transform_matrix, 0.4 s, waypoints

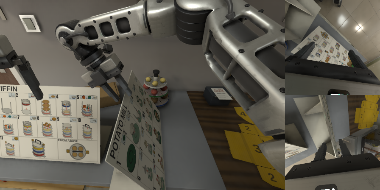R 456 -121 274, -24 -44 -86, -41 -76 50, 41. L 433 138 353, 0 0 -100, 0 100 0, 110. Base. Head -25 36. Camera 119 -37 520, 73 -34 -59, -42 -91 0
right matrix: 0.880 -0.410 -0.240 0.456 -0.475 -0.760 -0.444 -0.121 -0.001 0.505 -0.863 0.274; gripper: 0.041
left matrix: -1.000 -0.001 0.000 0.433 -0.001 1.000 0.000 0.138 0.000 0.000 -1.000 0.353; gripper: 0.110
base: 0.000 0.000 0.000
head: -0.438 0.628

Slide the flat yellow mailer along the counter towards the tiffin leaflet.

right matrix: 0.864 -0.465 -0.194 0.466 -0.503 -0.770 -0.392 -0.164 0.033 0.436 -0.899 0.315
head: -0.436 0.627
